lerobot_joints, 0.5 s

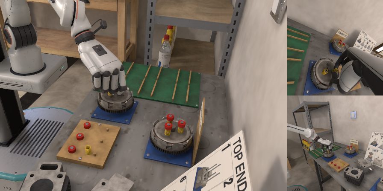R joints 34 7 107 -3 28 -13, 589 -330 881, 5 -4 -100, 85 -53 6, 3, tips 25 48 154, 26 81 157, 9 64 89, -14 61 79, -31 60 72. Torso joints 335. Camera 804 -1033 1374, -12 82 -56, 98 17 5
{"j1.pos": 34.5, "j2.pos": 7.5, "j3.pos": 107.4, "j4.pos": -3.4, "j5.pos": 28.3, "j6.pos": -12.9, "grip.pos": 2, "thumb_x.pos": 24.6, "thumb_y.pos": 48.0, "thumb_z.pos": 154.1, "index_x.pos": 26.2, "index_y.pos": 80.9, "index_z.pos": 156.6, "middle_x.pos": 9.4, "middle_y.pos": 64.0, "middle_z.pos": 89.2, "ring_x.pos": -14.2, "ring_y.pos": 60.5, "ring_z.pos": 79.3, "little_x.pos": -31.4, "little_y.pos": 59.7, "little_z.pos": 72.3, "t1.pos": 335.3}

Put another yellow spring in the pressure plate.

{"j1.pos": 34.5, "j2.pos": 7.9, "j3.pos": 108.1, "j4.pos": -2.8, "j5.pos": 27.1, "j6.pos": -12.8, "grip.pos": 0, "thumb_x.pos": 24.6, "thumb_y.pos": 50.0, "thumb_z.pos": 154.1, "index_x.pos": 26.2, "index_y.pos": 77.9, "index_z.pos": 155.6, "middle_x.pos": 9.4, "middle_y.pos": 64.1, "middle_z.pos": 89.2, "ring_x.pos": -14.3, "ring_y.pos": 60.9, "ring_z.pos": 78.8, "little_x.pos": -30.9, "little_y.pos": 59.7, "little_z.pos": 72.3, "t1.pos": 335.3}
